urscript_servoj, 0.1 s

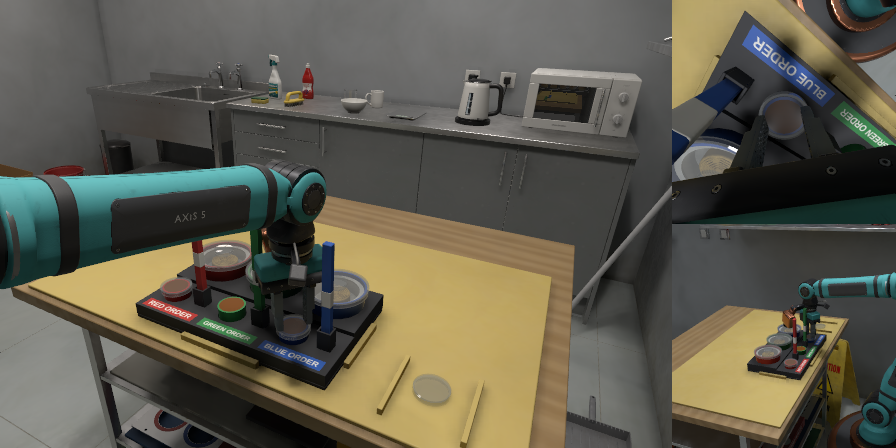R joints 17 -22 122 0 80 -62, 411 -109 75, 0 0 -100, -70 72 0, 39. Camera -148 -383 527, 86 31 -41, 35 -94 2
servoj([0.3022, -0.3860, 2.1288, 0.0000, 1.3972, -1.0756])
rq_move(166)

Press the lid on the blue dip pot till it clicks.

servoj([0.3009, -0.3897, 2.1052, 0.0004, 1.4220, -1.0745])
rq_move(99)
